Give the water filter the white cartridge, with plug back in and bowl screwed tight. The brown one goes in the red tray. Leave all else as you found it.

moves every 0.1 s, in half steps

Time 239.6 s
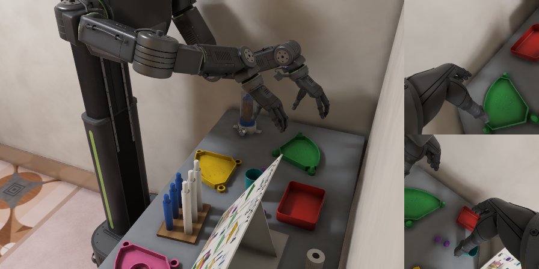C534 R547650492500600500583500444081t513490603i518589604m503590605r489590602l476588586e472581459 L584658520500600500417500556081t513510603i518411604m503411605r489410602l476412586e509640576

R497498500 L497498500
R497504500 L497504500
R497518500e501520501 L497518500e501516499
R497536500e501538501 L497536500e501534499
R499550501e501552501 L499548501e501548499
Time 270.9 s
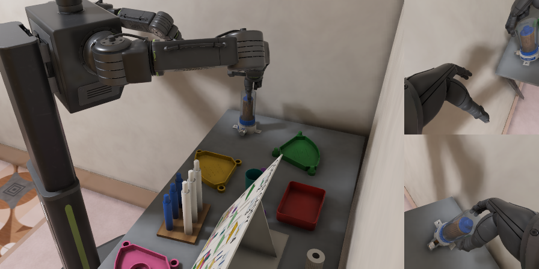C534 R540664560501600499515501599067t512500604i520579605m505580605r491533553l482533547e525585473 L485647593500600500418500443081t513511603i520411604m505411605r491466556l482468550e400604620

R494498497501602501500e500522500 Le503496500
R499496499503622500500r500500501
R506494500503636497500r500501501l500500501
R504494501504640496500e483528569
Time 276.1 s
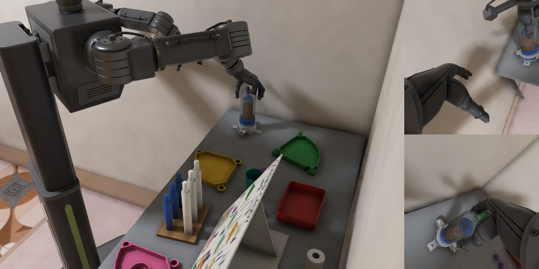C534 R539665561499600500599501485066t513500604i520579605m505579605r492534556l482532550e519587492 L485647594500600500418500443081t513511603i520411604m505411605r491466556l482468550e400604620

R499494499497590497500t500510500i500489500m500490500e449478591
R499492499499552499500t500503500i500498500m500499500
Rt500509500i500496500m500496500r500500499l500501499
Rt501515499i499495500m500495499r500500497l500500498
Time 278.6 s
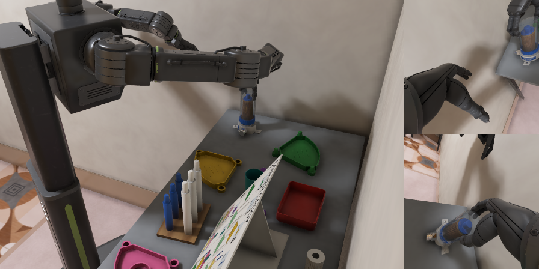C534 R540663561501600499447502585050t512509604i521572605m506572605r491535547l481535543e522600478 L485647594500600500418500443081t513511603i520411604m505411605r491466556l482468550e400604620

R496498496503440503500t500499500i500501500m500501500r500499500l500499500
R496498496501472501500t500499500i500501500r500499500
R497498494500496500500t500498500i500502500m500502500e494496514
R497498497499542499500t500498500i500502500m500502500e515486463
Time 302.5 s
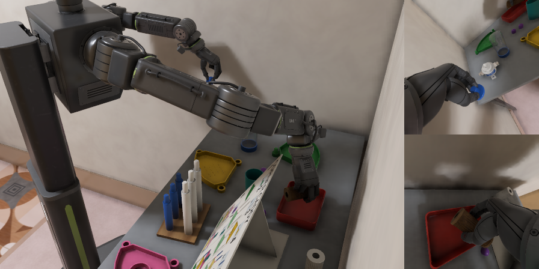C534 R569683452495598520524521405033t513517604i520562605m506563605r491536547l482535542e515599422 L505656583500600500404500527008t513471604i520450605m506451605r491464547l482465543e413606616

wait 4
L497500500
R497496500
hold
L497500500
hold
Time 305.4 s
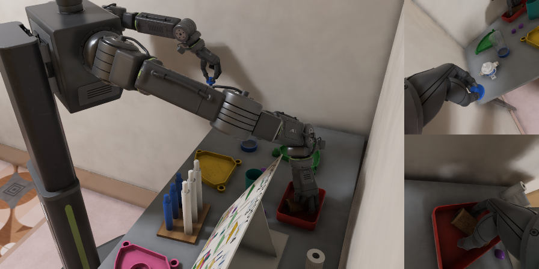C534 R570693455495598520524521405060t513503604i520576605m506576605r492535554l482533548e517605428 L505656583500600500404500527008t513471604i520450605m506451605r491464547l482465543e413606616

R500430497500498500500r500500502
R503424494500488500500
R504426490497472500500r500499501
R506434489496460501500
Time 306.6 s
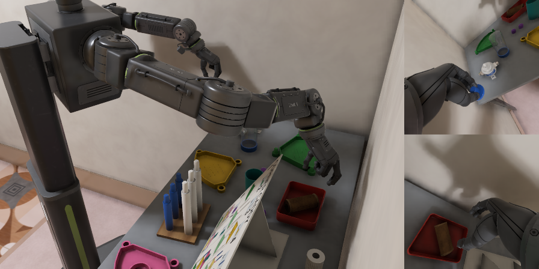C534 R575662448484598507577517439061t513502604i520576605m506576605r492534555l482533550e509591412 L505656583500600500404500527008t513471604i519450605m504451605r491464547l482465543e413606616

R509442483496452501500
R506448480496452501500
R503452477496452501500
R502456476496452501500
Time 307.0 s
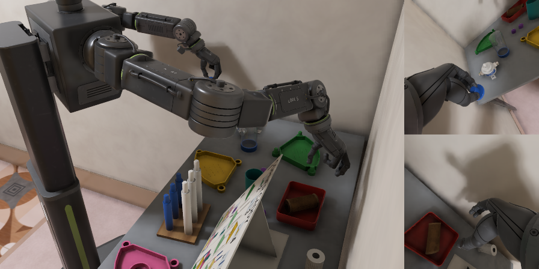C534 R576654445482598500591517462061t513502604i520576605m506576605r492534555l482533550e505588407 L505656583500600500404500527008t513471604i519450605m504451604r491464547l482465543e413606616

R498462472496450501500
R496466467496450501500
R494472465496450501500
R491478462496452501500
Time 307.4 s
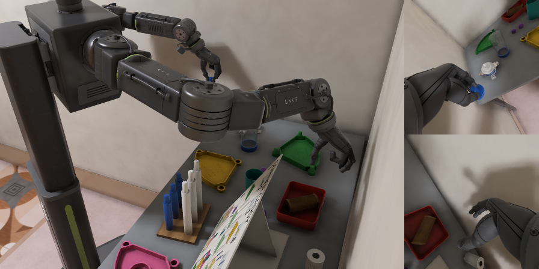C534 R576649439482598492598517489061t513502604i520576605m506576605r492534555l482533550e500587402 L505656583500600500404500527008t513471604i519450605m504451604r491464547l482465543e413606616

R487484457496452501500
R484488454496452501500
R481494452496452501500e467498474
R481498449496452501500e465500475 Lt502484494i499513495
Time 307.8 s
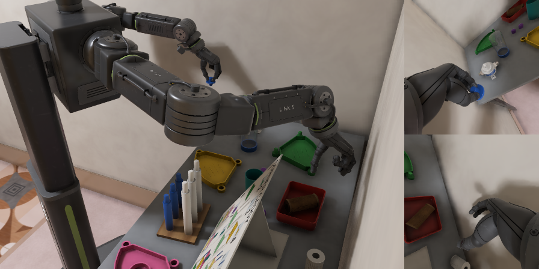C534 R574647431484598485597518516061t513502604i520576605m506576605r492534555l482533550e495586398 L505656583500600500404500527008t513471604i519450605m504451604r491464547l482465543e413606616

R478500446496452501500e468502475
R477502444496450501500e469500477
R477502444496450501500e469498480
R477504444496450501500e475498483
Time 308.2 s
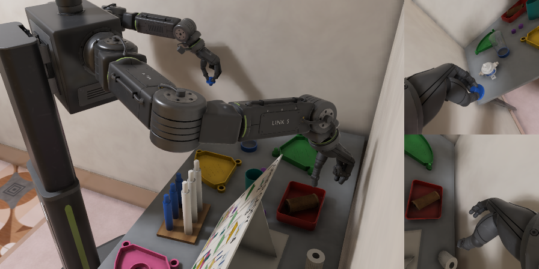C534 R571648422488597478588520542061t513502604i520576605m506576605r492534555l482533550e489586394 L505656583500600500404500527008t513471604i520450605m504451605r491464547l482465543e413607616

R477504444496452501500e478500485
R478504443494452500500e479500487
R477504444494452500500e483502488
R476504443496450501500e483502491
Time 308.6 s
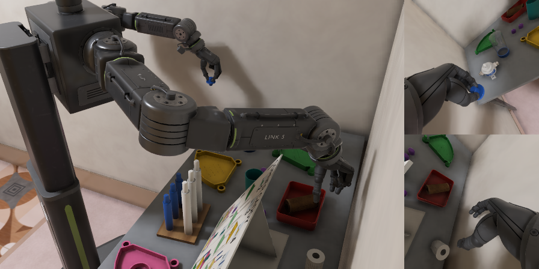C534 R568649412495596473573522565061t513502604i520576605m506576605r492534555l482533550e484585391 L505656583500600500404500527008t513471604i520450605m504451605r491464547l482465543e413606616

R476504443496450501500e489504494
R476502443496450501500e492504497
R477504444494450503500e496506499
R477504444494450503500e499506501
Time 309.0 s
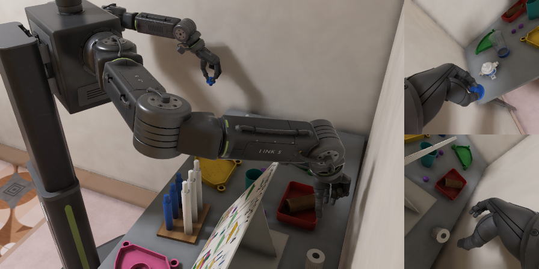C534 R565650402502596471552524582061t513502604i520576605m506576605r492534555l482533550e482586390 L505656583500600500404500527008t513471604i520450605m504451605r491464547l482465543e413607616

R477504444496452501500e500508503
R478506446494454500500
R480514450494458500500
R484524463496468501500
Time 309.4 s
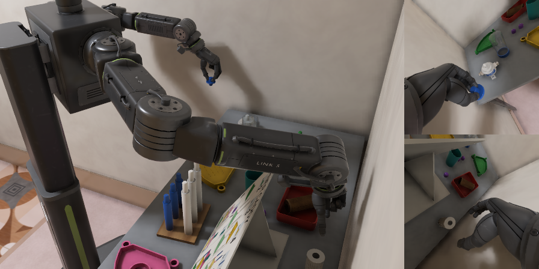C534 R562652393509595470529527592061t513502604i520576605m506576605r492534555l482533550e482587390 L505656583500600500404500527008t513471604i520450605m504451605r491464547l482465543e413606616

R489534480
R496532493
R496522499
hold
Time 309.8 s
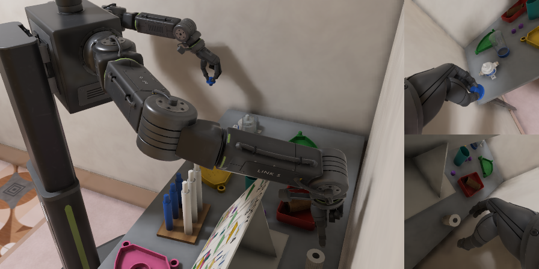C534 R561657391510595470523528593061t513502604i520576605m506576605r492534555l482533550e484588391 L505656583500600500404500527008t513471604i520450605m504451605r491464547l482465543e413606616

hold
hold
hold
R500508511
R502520520
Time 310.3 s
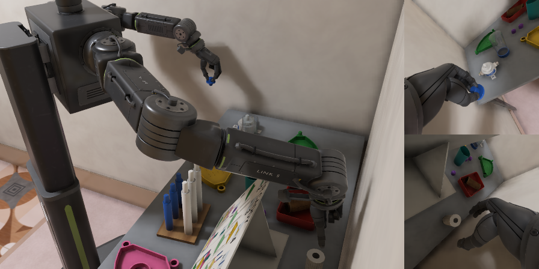C534 R561657392510595469524528593061t513502604i520576605m506576605r492534555l482533550e484588391 L505656583500600500404500527008t513471604i520450605m504451605r491464547l482465543e413606616

R502544520
R501564513500498500500
R499574504
R499574501t500503500i500498500m500497500
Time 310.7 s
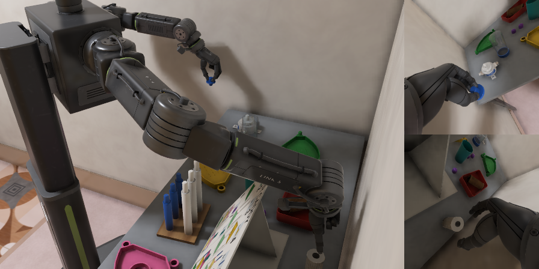C534 R562667394510595470523527593061t513502604i520576605m506576605r492534555l482533550e488589393 L505656583500600500404500527008t513471604i520450605m504451605r491464547l482465543e413606616

R497568500i499499500m500499500
R497562500t500510500i499496500m499496499r500500499l501500499
R497554500t500503500i500497500m500497500r500500501l501500500
R497544500t500508500i500496500m500496500r500500499
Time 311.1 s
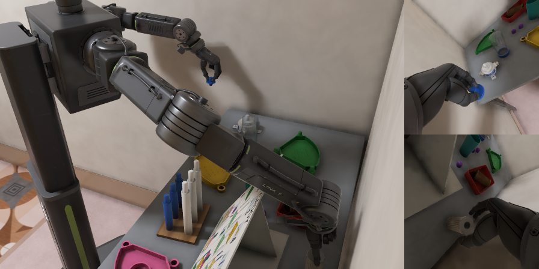C534 R562678394510595470523527593051t513509604i520573605m505573605r492534555l482533549e494590397 L505656583500600500404500527008t513471604i520450605m504451605r491464547l482465543e413606616

R497528500t500498500i500499500m500499500r500500501l500500501
hold
Rm500501500
Rt500503500i500498500m500497500
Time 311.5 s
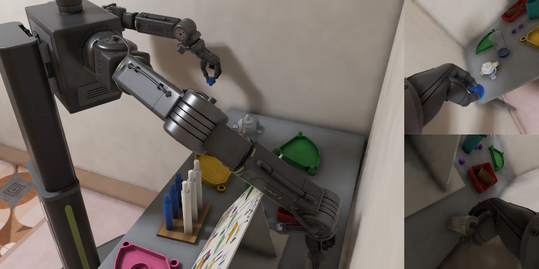C534 R562682394510595470523528593051t513508605i520572605m505572605r492534556l482532550e496591399 L505656583500600500404500527008t513471604i520450605m504451605r491464547l482465543e413606616

Rt500510500i500492500m500491500
Rt500512500i500489500m500488500
Rt500506500i500492500m500493500
Rt500505499i500498499m500499499r500500499l500500499
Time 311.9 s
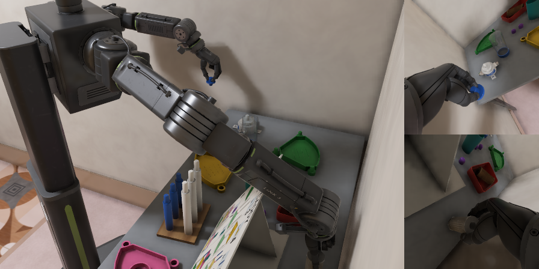C534 R562682394510595470523528593037t513514605i520565606m505563605r492534556l482532550e496591399 L505656583500600500404500527008t513471604i520450605m504451605r491464547l482465543e413606616

Rt501514497i499496499m500497498r500500498l500500498
Rt502522494i499492498m500493497r500500497l501500498
Rt502519495i499490499m500491498l501500498
Rt501519495i499488498m500489498r500500498l501501498
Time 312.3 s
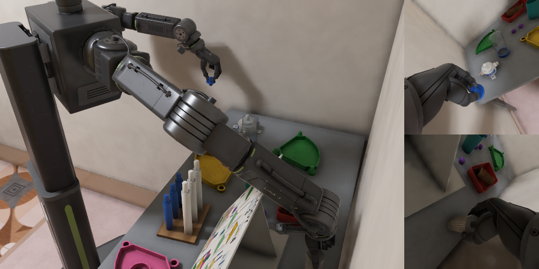C534 R562682394510595470523527593034t513518604i520566605m505564604r492534553l482533548e496591399 L505656583500600500404500527008t513471604i520450605m504451605r491464547l482465543e413606616

Rr500500498
Rr500500498l500500498
Rr500500498l500500498
hold
Rr500500498l500500498
hold
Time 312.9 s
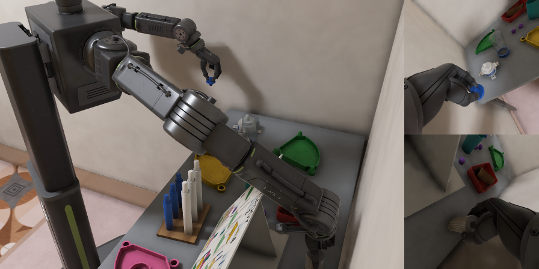C534 R562682394510595470523527593034t513518604i520565605m505563605r492533550l482533545e496591399 L505656583500600500404500527008t513471604i520450605m504451605r491464547l482465543e413606616

R497488500
R497472500r500501498l500501499
R496446501
R497420503
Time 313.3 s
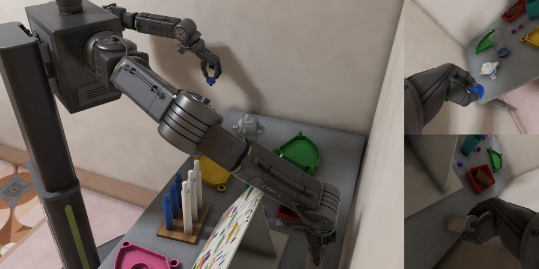C534 R562677394510595470523527593034t513518604i520565605m506563605r492534548l482534543e494590397 L505656583500600500404500527008t513471604i520450605m504451605r491464547l482465543e413606616

R496396501
R497376500
R496366499
R497360500500502500500
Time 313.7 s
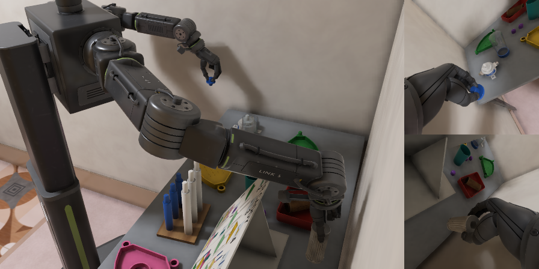C534 R562657394510595470523527593034t513518604i520565605m506563605r492534548l482534543e485588392 L505656583500600500404500527008t513471604i520450605m504451605r491464547l482465543e413606616

R497360503
R496362510 Lt502484495m501504499
R492374532e486474494 Le501502499
R488394562e489464497
